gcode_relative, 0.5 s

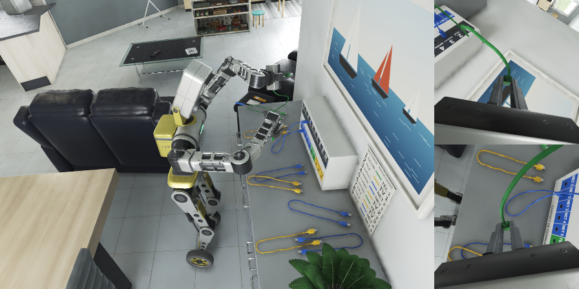R 471 80 1111, 2 41 -91, 78 56 27, 15. L 525 160 1440, 62 73 -29, -7 43 90, 15. Base. Camera 451 -1068 2114, -18 72 -67, 98 15 -10

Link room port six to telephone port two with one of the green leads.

T1 G91 G1 X23.2 Y-24.1 Z11.8 A-19.1 B-18.2 C22.6 S0.0
T2 G91 G1 X-10.1 Y29.4 Z-108.2 A-26.0 B-3.6 C1.6 S0.0
